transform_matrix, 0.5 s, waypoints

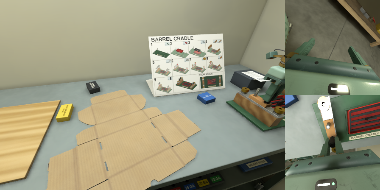R 490 -586 955, 1 0 -100, 0 -100 0, 16. L -112 357 384, -86 -8 -51, -27 91 31, 110. Base. Head -14 34. Camera 222 -22 1239, 80 -20 -56, -25 -97 0
right matrix: 1.000 0.004 0.014 0.490 0.004 -1.000 -0.001 -0.586 0.014 0.001 -1.000 0.955; gripper: 0.016
left matrix: -0.440 -0.268 -0.857 -0.112 -0.402 0.912 -0.080 0.357 0.803 0.309 -0.509 0.384; gripper: 0.110
base: 0.000 0.000 0.000
head: -0.248 0.599

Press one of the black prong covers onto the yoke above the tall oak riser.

right matrix: 1.000 0.005 0.001 0.489 0.005 -1.000 0.003 -0.586 0.001 -0.003 -1.000 0.956; gripper: 0.028
left matrix: -0.443 -0.269 -0.856 -0.113 -0.402 0.912 -0.079 0.357 0.801 0.309 -0.512 0.383
head: -0.245 0.600
